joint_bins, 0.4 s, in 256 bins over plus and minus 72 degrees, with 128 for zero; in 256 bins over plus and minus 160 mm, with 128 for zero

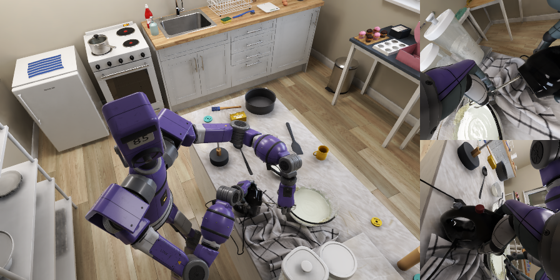R joints 64 10 -72 110 39 -66 -23, 372 174 143, 49 9 -87, -19 98 0, 77, tips 17 2 125, 21 95 127, 4 93 125, -12 93 122. L joints 76 42 -59 82 87 -79 -44, 508 177 153, -4 17 -98, -22 96 17, 4, tips 15 -37 123, 23 -50 125, 4 -62 124, -12 -54 120. Torso joints 515. Base. Camera 494 -435 1209, -29 61 -73, 93 36 -7

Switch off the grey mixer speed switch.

128 128 128 128 128 128 128 163 127 128 127 128 128 128 128 128 128 128 128 128 128 129 128 130 128 128 129 0 129 127 128 128 128 128 128 129 128 128 128 128 128 128 128 128
